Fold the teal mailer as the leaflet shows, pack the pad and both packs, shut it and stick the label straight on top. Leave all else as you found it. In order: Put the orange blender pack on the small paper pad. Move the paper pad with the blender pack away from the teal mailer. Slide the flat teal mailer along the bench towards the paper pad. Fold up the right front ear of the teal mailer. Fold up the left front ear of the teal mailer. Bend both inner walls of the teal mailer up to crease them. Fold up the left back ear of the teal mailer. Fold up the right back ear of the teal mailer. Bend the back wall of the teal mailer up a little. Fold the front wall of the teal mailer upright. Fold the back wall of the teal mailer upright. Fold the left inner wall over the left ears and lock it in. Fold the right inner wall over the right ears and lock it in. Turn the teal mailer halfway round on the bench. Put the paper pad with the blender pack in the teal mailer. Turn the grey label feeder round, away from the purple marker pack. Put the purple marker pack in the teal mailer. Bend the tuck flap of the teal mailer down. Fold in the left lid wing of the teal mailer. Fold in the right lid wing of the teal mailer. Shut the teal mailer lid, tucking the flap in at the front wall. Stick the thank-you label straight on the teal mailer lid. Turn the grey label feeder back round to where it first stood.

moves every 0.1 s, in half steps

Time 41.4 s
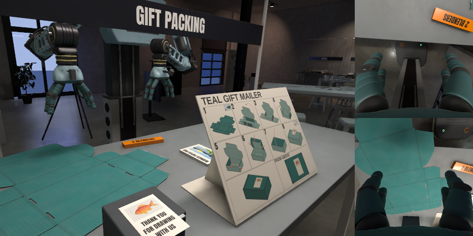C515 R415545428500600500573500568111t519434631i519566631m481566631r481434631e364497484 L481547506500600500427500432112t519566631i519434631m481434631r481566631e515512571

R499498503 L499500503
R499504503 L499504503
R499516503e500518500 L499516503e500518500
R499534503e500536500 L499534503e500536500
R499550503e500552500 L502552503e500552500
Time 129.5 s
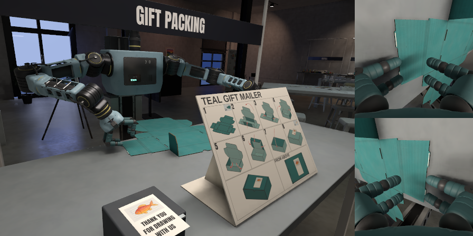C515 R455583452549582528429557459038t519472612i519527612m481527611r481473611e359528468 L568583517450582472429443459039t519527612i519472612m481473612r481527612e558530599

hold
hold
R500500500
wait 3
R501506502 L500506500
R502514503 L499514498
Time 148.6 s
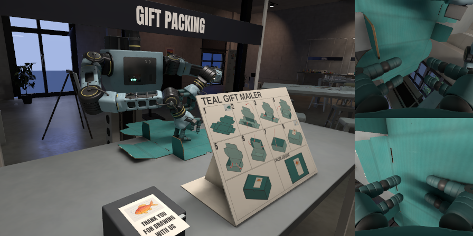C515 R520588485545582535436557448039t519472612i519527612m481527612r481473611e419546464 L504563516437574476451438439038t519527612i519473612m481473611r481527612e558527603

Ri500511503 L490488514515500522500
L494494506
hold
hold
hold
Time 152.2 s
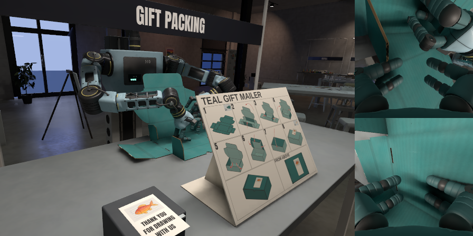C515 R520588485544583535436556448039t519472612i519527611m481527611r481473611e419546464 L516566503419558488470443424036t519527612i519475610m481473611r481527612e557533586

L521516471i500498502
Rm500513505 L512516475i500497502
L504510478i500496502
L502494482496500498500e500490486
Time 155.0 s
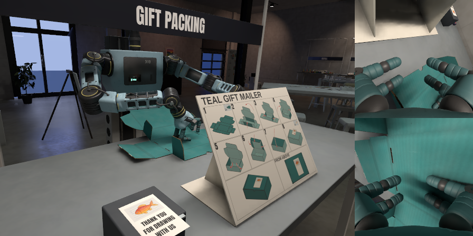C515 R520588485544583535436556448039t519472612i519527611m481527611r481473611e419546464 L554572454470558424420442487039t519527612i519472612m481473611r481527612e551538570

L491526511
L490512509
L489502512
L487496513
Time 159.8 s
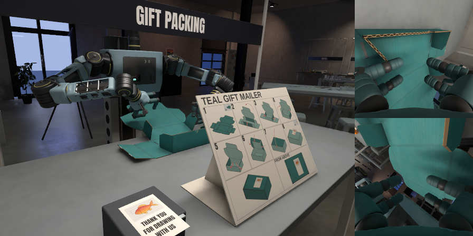C515 R470562498531558575420558488038t519473611i519527612m481527611r481473611e378541462 L525571482445572458445431454035t519527612i519476610m481473612r481527611e556532582

Li500479506
Li500478506
Li500478506
Li500477506
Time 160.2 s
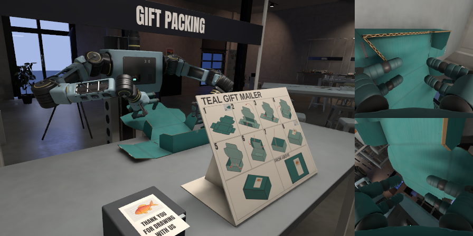C515 R469563498530558576419558488038t519473611i519527612m481527611r481473611e378541462 L525571482445572458445431454036t519527612i519475610m481473612r481527611e556532582

hold
Li500477506
R506502498 Li500477506
Li500477506
Li500476506
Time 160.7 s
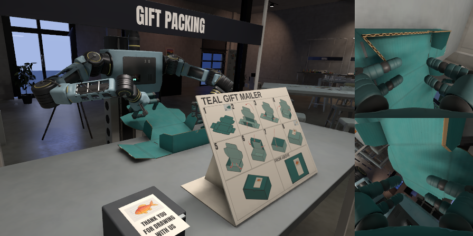C515 R470563498530558576419558488038t519473611i519527612m481527611r481473611e378541462 L525571482446572458444431454037t519527612i519474611m481473612r481527611e556532582

hold
hold
R503508493 Li500476506
R504516485
R507524474
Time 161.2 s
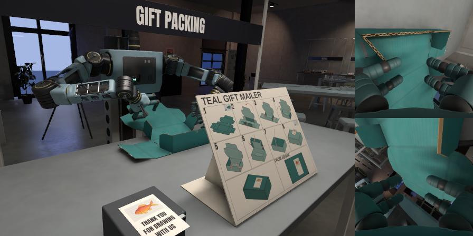C515 R470564497530558576419558488038t519473611i519527612m481527611r481473611e378542462 L525571482446572458444431454038t519527612i519473611m481473612r481527611e556532582

R509528470 Li500476506
R509524474
R509518482
R510510486
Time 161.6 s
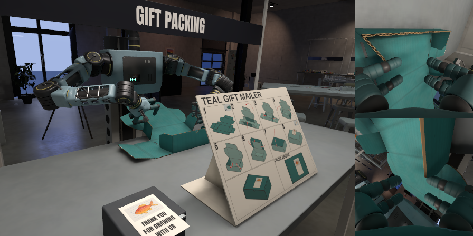C515 R471568493530558576420558488038t519473611i519527612m481527611r481473611e379543462 L525570482446572458444431454038t519527612i519473611m481473612r481527611e556532582

R514504486
R518498483
R520496479
R527490472
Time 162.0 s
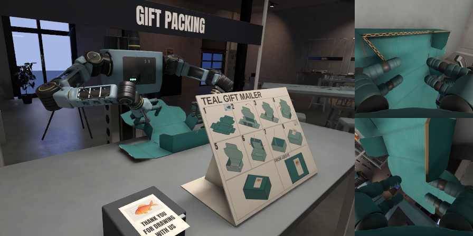C515 R473568490530558576419558488038t519473611i519527612m481527611r481473611e382543462 L525570482446572458444431454038t519527612i519473611m481473612r481527611e556532582

R534488468
R540488463
R542492462
R540498463
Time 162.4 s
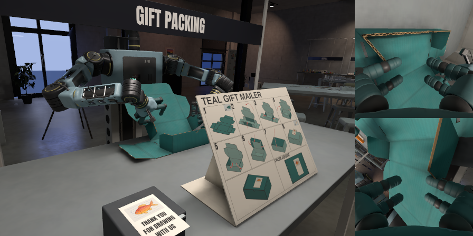C515 R478565484530558576419558488037t519473611i519526611m481527611r481473611e389543460 L525570483446572458444431454038t519527612i519473611m481473612r481527611e556532582

R538504467
R535510469
R535514469i500502501
R530516470
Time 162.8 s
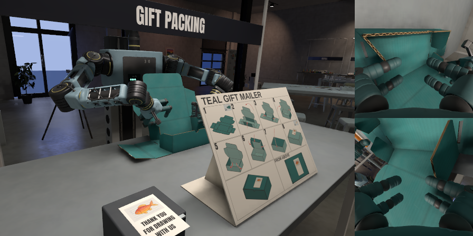C515 R485566478530558576419558488036t519473611i519525610m481527611r481473611e396544460 L525570482446572458444431454038t519527612i519473611m481473612r481527611e556532582

R527518472i500503502 Li500476505
R522518478 L508520504
R514518486i500504502 L513518508500500507500
R509516492 L518518512
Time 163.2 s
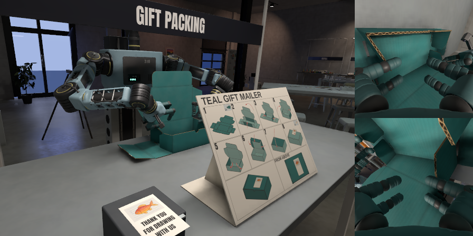C515 R488568475530558576419558488036t519473611i519525611m481526611r481473611e400544460 L526570483446572457444431454038t519527612i519473611m481473612r481527611e557532583

L518514512
Ri500505503 L514510510
Ri500506503m500502501 L508506509i500476505
Rm500503502 L499506513
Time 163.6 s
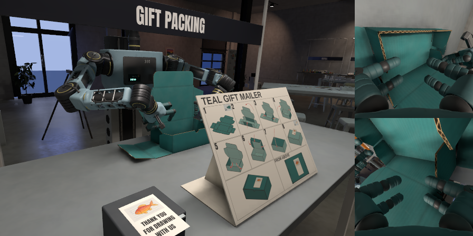C515 R488568474530558575419557487036t519473611i519525611m481526610r481473611e401544460 L528570485445572457445431453041t519527612i519471613m481473612r481527611e557531585

Ri500507503 L491508516i500478504
L486512519498502504500
L482516520497500502500i500481502
Ri500508504m500503502 L486522514497500502500
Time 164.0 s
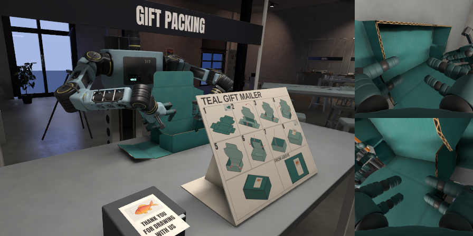C515 R488569474530559575419557487036t519473611i519525611m481526611r481473611e401544460 L526570488446572456444430455042t519527612i519469615m481473612r481527611e557531588

L489524505497500502500i500483501
Ri500509504 L489522495i500484500
R501506502 L485522488i500485501
R501494497501500497500i500509504m500503501 L479522483i500484501
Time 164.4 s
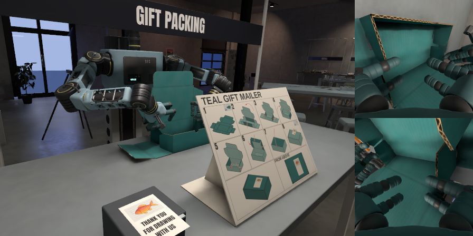C515 R488568474530559575419557487037t519473611i519526611m481527612r481473611e401544460 L525571488447572456443430456040t519527612i519471613m481474611r481527611e557532588

R495478489498500497500 L479520483i500484501
R484462462489500491500i500508503 Lm500497502
R471452432479500483500i500502500 L492518496499500506500i500484502
R451464403467500476500i500498497m500500499e449462486 L497516499m500495503
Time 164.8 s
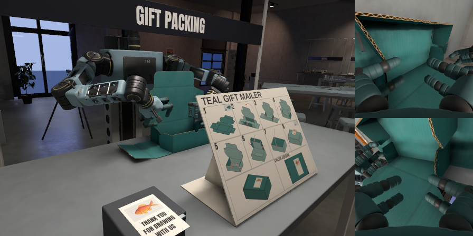C515 R485562467534562570423561482041t519473611i519531614m481528613r481473611e399541458 L522572485447572456443431455039t519527612i519472612m481476610r481527611e557532586

R434484388459498472500i500497497m500499499 Lm500494503
R415510384454498471500
R404530389454498471500i500499499 Lm500493504
R401552403459498475500 Li500485502m500492504
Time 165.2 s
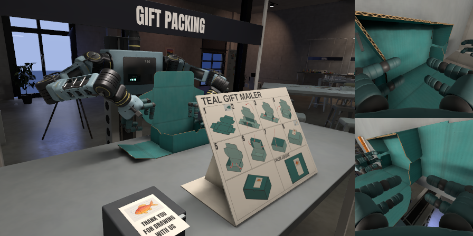C515 R471564447545572553435567465038t519473611i519528612m481527612r481473611e385536458 L522572485447573456443431455039t519527612i519472612m481476610r481527611e557533586

R409564419464500479500 Lm500491504
R429562442473500485500 Lm500491504
R453550462481500489500 Li500486501m500490504
R476532482
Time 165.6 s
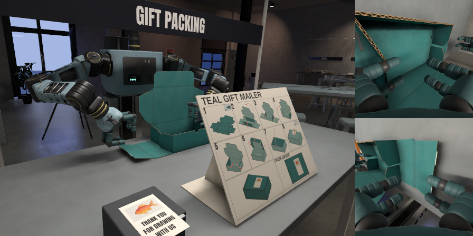C515 R459574436552574542442567454038t519473611i519528612m481527612r481473611e373536462 L522572485447573457443431455040t519527612i519471613m481475610r481527611e557533585

Li500487500m500490504
Lm500489504
Lm500489505
Li500487500
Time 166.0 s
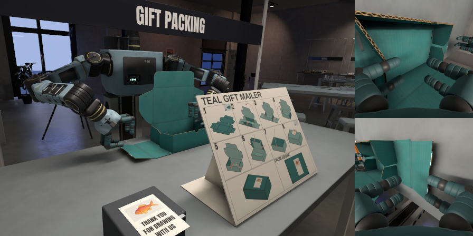C515 R458575436553574541442567454038t519473611i519528612m481527612r481473611e372536463 L522572485447573457443431454039t519527612i519472612m481474611r481527611e557532585

Li500488500m500489505
Lm500488505
hold
R502498503
Li500489500
Lm500488504
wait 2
R503518501498500504500 Li500489499m500488504
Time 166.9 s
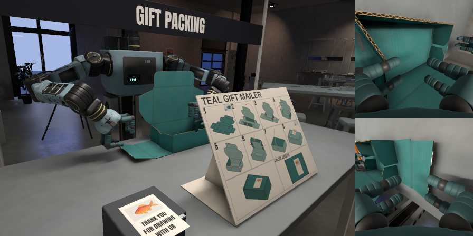C515 R459575436553574541442567454038t519473611i519528612m481527612r481473611e371536463 L522572485447573457443432454039t519527612i519472612m481473611r481527611e557532585

R504536502494500509500 Li500490499m500488504
R505558504491500511500
R509564506490500514500
R509554506492500510500 Lm500488505
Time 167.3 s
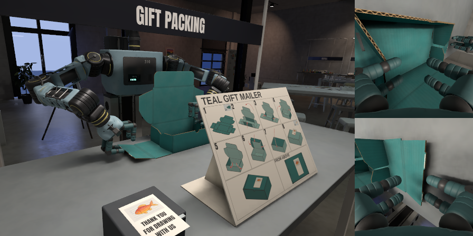C515 R459583436548579538438562451038t519473611i519528612m481527612r481473611e373538463 L522572485447573458443432454038t519527612i519473612m481473611r481527611e557532585

R510536508494500506500
R513520513 Lm500487505
R522508519
R527502523500500500500
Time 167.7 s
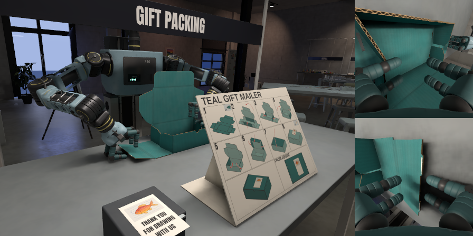C515 R461588438546581537437559450038t519473611i519528612m481527612r481473611e374539463 L522572485447573458443432454038t519527612i519473611m481473612r481527611e557532585

R530496523502500496500
R525482519508500490500
R520468515513500484500
R516454513515500480500e494494499
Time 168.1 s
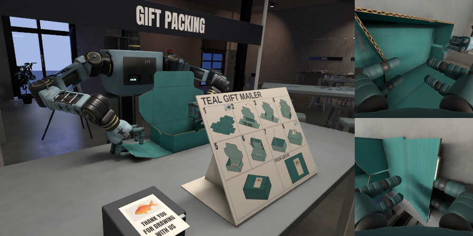C515 R466586441550577539440563452038t519473611i519527612m481527612r481473611e375540463 L522572485447573458443432454038t519527612i519473611m481473612r481527611e557532585

R515448512515500480500
R518444512515500480500
R520442515515500483500
R526440521513500484500 Lm500488504
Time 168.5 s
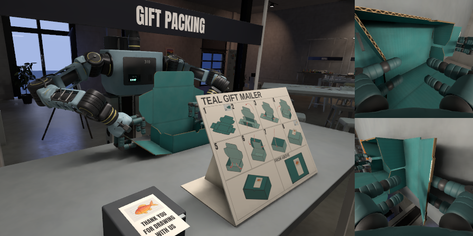C515 R468576443558567546447574458038t519473611i519528612m481527612r481473611e374539463 L522572485447573458443432454038t519527612i519473611m481473612r481527611e557532585

R532438526509500489500
R537442530 Li500489501
R541448533504500495500
R547452538507498493500
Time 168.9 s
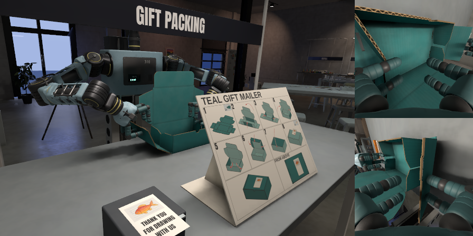C515 R474566448562562549451578461038t519473611i519528612m481527612r481473611e376539462 L522572485447573458443432454038t519527612i519473611m481473612r481527611e557532585

R551456540511500488500
R552462542515500480500i500499499
R551470540519500475500
R547482538523500473500
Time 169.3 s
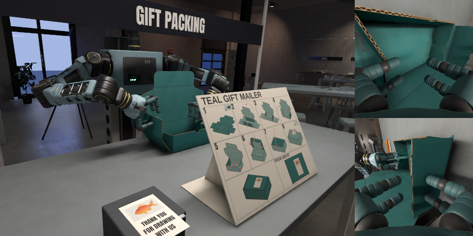C515 R482559455567552553459585468037t519473611i519527611m481527612r481473611e379541462 L522572485447573458443432454038t519527612i519473611m481473612r481527611e557532585

R542492534521500474500
R536504529514500481500
R530510523i500501501
R526514521499500503500
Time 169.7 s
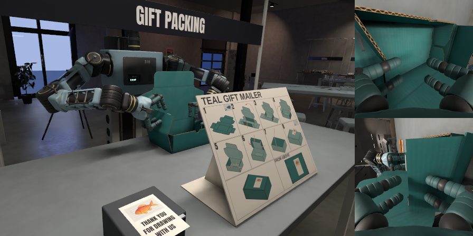C515 R488558460572539558470592476037t519473611i519526611m481527611r481473611e382546463 L522572485447573457443432454038t519527612i519473611m481473612r481527611e557532585

R522514519492500513500
R522514519483500521500m500501501 Li500489501
R525514519477500527500i500502501
R525516519472500533500
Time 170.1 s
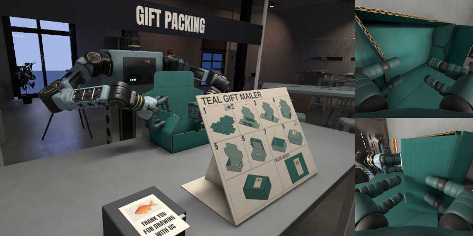C515 R492561463568550554461587469036t519473611i519526611m481526611r481473611e385544461 L522572485447573457443432454038t519527612i519473612m481473612r481527611e557532585

R526520521470500537500i500503502m500502501
R526524521467500541500
R529528521465500545500e563464479
R526532521464500546500i500503502
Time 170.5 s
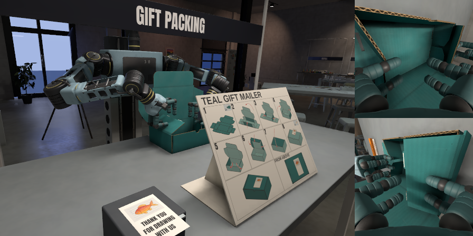C515 R496565466553573543443568454037t519473611i519527611m481527611r481473611e394539458 L522572485447573458443432454039t519527612i519472612m481473612r481527611e557532585

R524536518464500546500m500502501
R519536514466500542500
R514534510469502540500i500503502m500502502
R510528508474500532500
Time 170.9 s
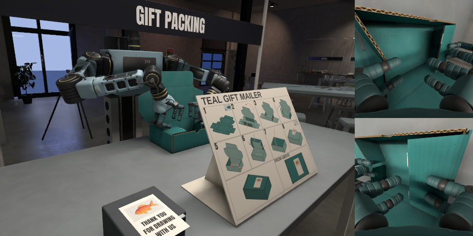C515 R498571468532591526429541443037t519473611i519527611m481527611r481473611e406534456 L522571485447573457443432454039t519527612i519472612m481473612r481527611e557532585

R506522506481500522500i500503502m500503502
R504502502498500501500i500503502
R501484502517500479500 Li500490500
R494466494532500462500m500502501
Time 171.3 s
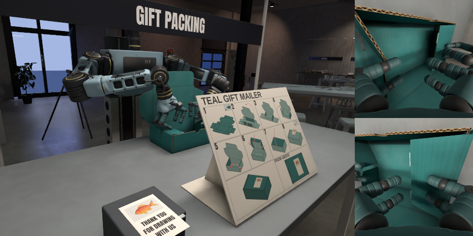C515 R499571468527594522427535441039t519473611i519528613m481528612r481473611e409534456 L522571486447573457443432454039t519527612i519473612m481473612r481527611e557532585

R485454488538500453500
R468448474536500454500i500500499m500500499
R453450462534500458500i500498498m500499499
R437462449532500462500 Lm500489504
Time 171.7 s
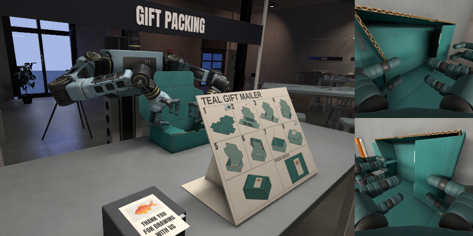C515 R495563465550577539440564452039t519473611i519528612m481528612r481473611e395537457 L522571486447573458443432454038t519527612i519473611m481473612r481527611e557532585

R425476439530500463500i500499499
R411492429528500467500
R401504422525500469500
R408520424525500469500e436504524
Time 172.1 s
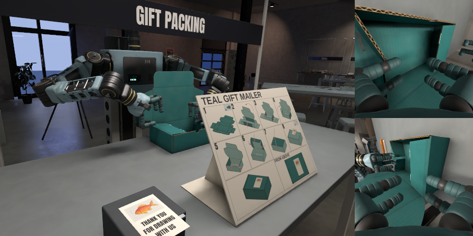C515 R481560454564558551455581464038t519473611i519527612m481528612r481473611e379539461 L522572485447573458443432454038t519527612i519473611m481473612r481527611e557532585

R421532437525500469500
R445550455521500474500
R465560473517500482500
R491560494
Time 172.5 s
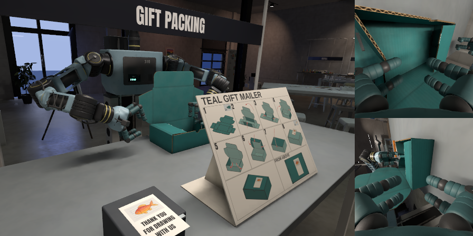C515 R470567445572540557469592475038t519473611i519527612m481528612r481473611e374542464 L522572485447573458443432454038t519527612i519473611m481473612r481527611e557532585

R509550506
R515530512 Li500489501
R510514508500500500500
hold
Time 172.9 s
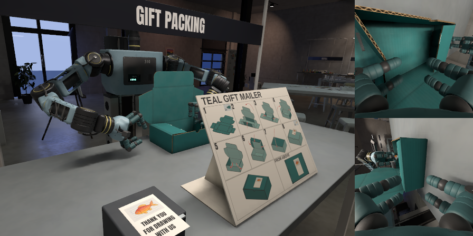C515 R471573446572538558470593477038t519473611i519527612m481528612r481473611e375545465 L522572485447573458443432454038t519527612i519473611m481473612r481527611e557532585

hold
hold
R506490506493500507500t500495504i500505504m500505503r500495504
R512476511487500516500
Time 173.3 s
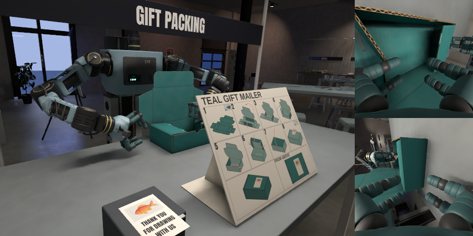C515 R472573446572540557469592475042t519471613i519529613m481529613r481471613e375545465 L522572485447573458443432454038t519527612i519473612m481473612r481527611e557532585

R525460519475500531500m500504503
R536450529465500545500
R548458540456500553500t500499501
R557474546453500558500t500501500i500499500m500499500
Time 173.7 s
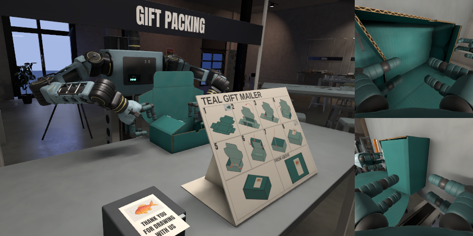C515 R476567450560563549451578461047t519468615i519532615m481532615r481468615e377538461 L522572485447573457443432454038t519527612i519473612m481473612r481527611e557532585

R561498548455500555500t500501500m500499500
R562516545460502548500
R553530539470502535500 Lm500489503
R541536533481500522500
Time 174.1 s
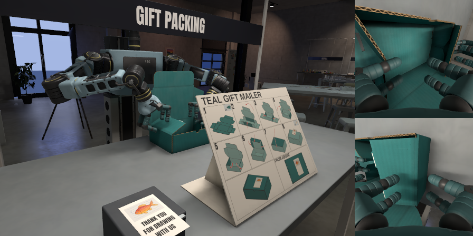C515 R486569458538587530432549446046t519469615i519531615m481531615r481468615e392535457 L522572485447573457443432454038t519527612i519473611m481473612r481527611e557532585

R526532521t500499500
R516528513r500501500
R512526511t500502499i500495498m500495498r500505498
R513528513498500501500t500507497i500489496m500489496r500512496
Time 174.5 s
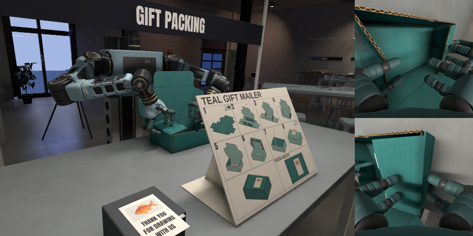C515 R490574461534590527430544444042t519470615i519529615m481529615r481470614e396537457 L522572485447573457443432454038t519527612i519473611m481473611r481527611e557532585

R511526509492500510500t500514494i500480491m500480491r500520491 L498512501
R509524506485500520500t500517490i500477485m500477485r500524485 L498506501i500489502m500489504
R508524504477500530500t500509495i500485491m500485491r500515491 L498500501
R506522506470500537500t500494500i500507499m500507499r500493500 L499494503
